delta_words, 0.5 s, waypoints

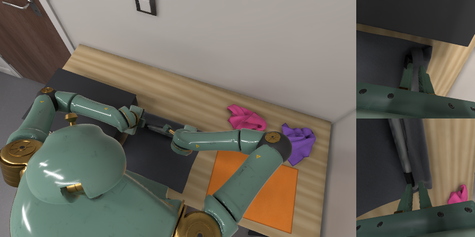R 64 962 344, 15 91 38, 32 -41 85, 14. L -147 960 425, 16 91 38, 32 -41 85, 14. Base. Camera 1838, 2 91 41, 100 -2 0

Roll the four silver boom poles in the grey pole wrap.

R left 4 up 7 near 12 tipnear 3 tipleft 2 open 2 L left 5 up 7 near 13 tipnear 3 tipleft 2 open 4 B500500500
